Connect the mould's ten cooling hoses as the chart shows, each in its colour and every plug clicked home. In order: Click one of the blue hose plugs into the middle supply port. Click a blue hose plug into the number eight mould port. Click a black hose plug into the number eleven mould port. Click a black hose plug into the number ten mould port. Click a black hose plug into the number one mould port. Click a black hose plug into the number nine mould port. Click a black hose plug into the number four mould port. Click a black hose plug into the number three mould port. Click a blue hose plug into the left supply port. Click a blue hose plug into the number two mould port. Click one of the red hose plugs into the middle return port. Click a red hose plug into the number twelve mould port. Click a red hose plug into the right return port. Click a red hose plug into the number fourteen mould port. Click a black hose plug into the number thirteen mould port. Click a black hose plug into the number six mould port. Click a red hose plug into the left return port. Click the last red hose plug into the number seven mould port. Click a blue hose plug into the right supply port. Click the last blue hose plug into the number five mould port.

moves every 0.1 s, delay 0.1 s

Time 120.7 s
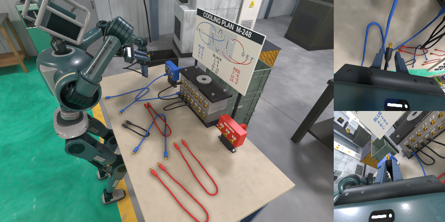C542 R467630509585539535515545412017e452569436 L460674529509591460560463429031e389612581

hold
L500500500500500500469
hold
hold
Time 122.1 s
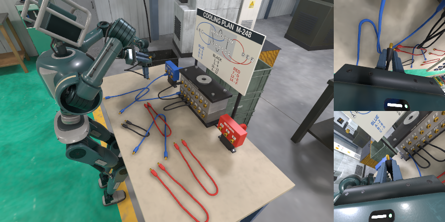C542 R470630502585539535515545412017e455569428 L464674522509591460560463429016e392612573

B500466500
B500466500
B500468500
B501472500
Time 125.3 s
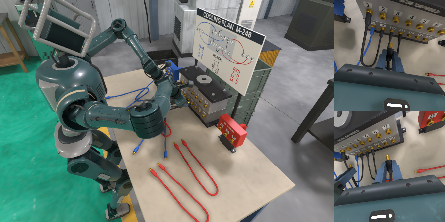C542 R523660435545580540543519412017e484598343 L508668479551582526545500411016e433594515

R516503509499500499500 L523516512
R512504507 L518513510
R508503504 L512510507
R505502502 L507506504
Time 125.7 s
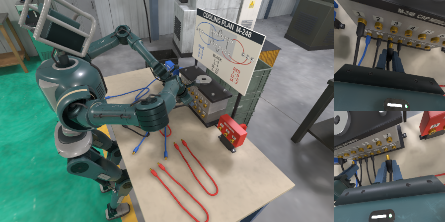C542 R530662439545580538544517412017e487598348 L518674484551582526545500411016e437601514

L503503502
hold
hold
hold
hold
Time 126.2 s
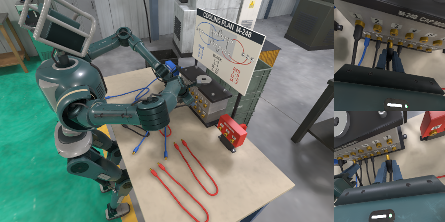C542 R531662439546580538544518412017e487598349 L520676485551582526545500410016e438602514

hold
L503499502
L506499503
L509499503
L511500504
L511500505
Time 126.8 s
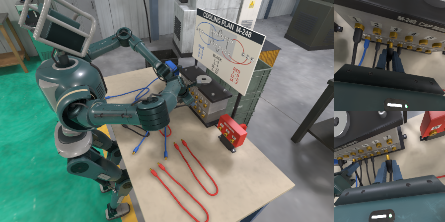C542 R531662439546580538543517412017e487598349 L523675486551582526545500411016e439604513

L509500505
L508500504
L509500504
L509500505
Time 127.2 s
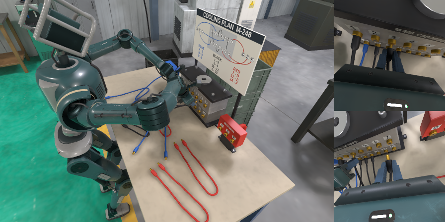C542 R531662439546580538543518412017e487598349 L526675488551582526545500410016e439606512

R500501500 L510500505
L510500505
L510500505
hold
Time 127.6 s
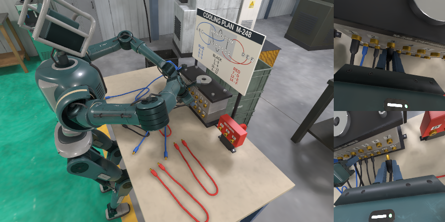C542 R531662439546580538544517412017e487598349 L528675489551582526545500411016e440607511

hold
L503500502
L500500501
L499500500
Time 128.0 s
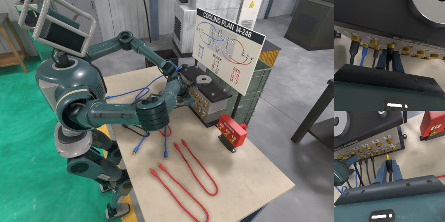C542 R531662439546580538543518412017e487598349 L529675489551582526545500411016e440607511

hold
hold
L499500500500500499515
L499500500500500499512
hold
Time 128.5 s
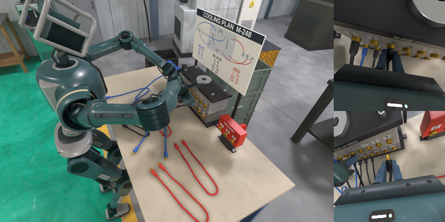C542 R531662439546580538543518412017e487598349 L529675489552581526545500411016e440606512

hold
hold
L498497499
L495493497e498491499
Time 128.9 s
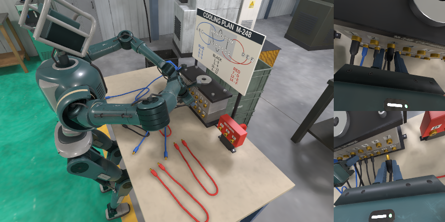C542 R531662439546580538543518412017e487598349 L528675489552581526545500411028e440606512

L490486495
L485481493
R498500503499500500500 L478478494500499501500
R495501508498500499500 L472477498500498502500
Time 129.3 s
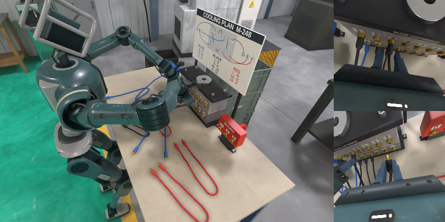C542 R531662439546580538543517412017e487599349 L523669487552581526545499410028e438601513

R490501515496499498500e504491519 L467479507500497502500
R485502522495499498500e505489527 L464484518499495503500
R481503528494499498500e505489535 L463489530498494503500
R479504532494499497500e505491541 L462492537498493504500
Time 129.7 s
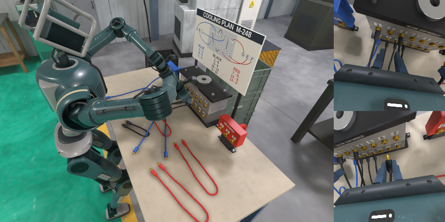C542 R526663448548582533544510411017e489595361 L507660493548583527550500414028e427591523

R481504533494499497500e503491543 L461492541498493504500
R484506531495500497500 L461492542498493504500
R490509527496500498500 L460493542498494504500
R497512523497499499500 L461493541498494503500e458497528
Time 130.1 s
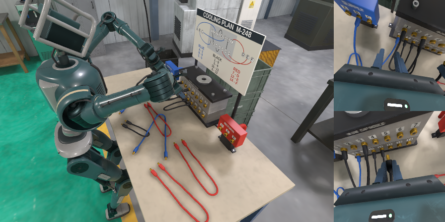C542 R520665461551582527545502411017e490592375 L492657508541586529557500418028e415588534

R504514519 L461493541498494503500e456498525
R508516517 L461493541499494504500e455502523
R510514514 L461493542498493504500e454507521
R510511511 L462492540498493503500e455509518
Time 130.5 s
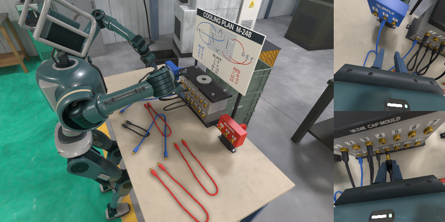C542 R522672469551582526545500411017e492597387 L473654527534589529565500424028e392589547

R508507507 L465493537498493503500e459510514
R506504504 L471494531498494503500
L479496522498495503500
L488497513499497502500
